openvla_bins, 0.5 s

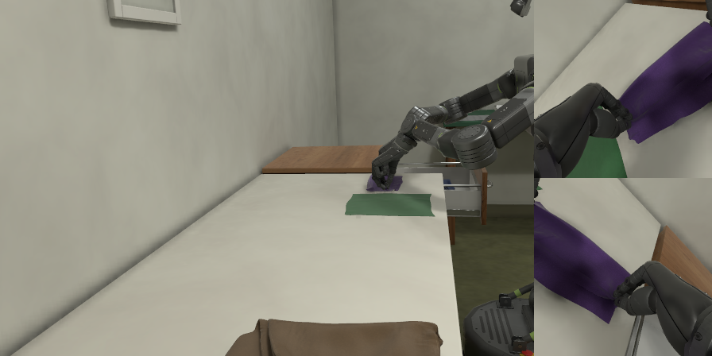R 463 -24 1980, 7 98 21, -98 2 22, 0, tips 15 40 125, 24 51 126, 7 51 126, -10 43 56, -22 42 51. L 399 24 1781, 7 97 21, 92 2 -40, 0, tips 15 -39 125, 24 -49 125, 6 -49 125, -10 -43 56, -22 -42 51. Base. Camera 1227, -7 -97 -21

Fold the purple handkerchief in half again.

129 130 128 128 128 128 0 128 128 128 128 128 128 128 128 128 128 128 128 128 128 128 129 130 129 128 128 128 0 128 128 128 128 128 128 128 128 128 128 128 128 128 128 128 128 128 128
